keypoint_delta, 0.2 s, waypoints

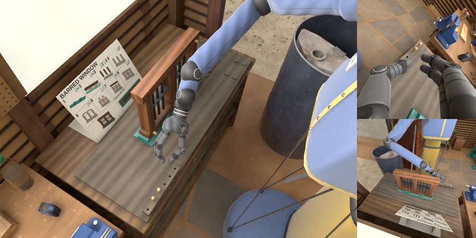R -45 1076 529, -29 63 -72, -89 -46 -5, 20, tips 0 -22 177, 15 20 178, -15 20 178. Base. Camera 1239, 0 83 56, 100 0 0

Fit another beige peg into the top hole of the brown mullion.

R476522459517497495514504496t500500500i500499500m500501500 B500500500
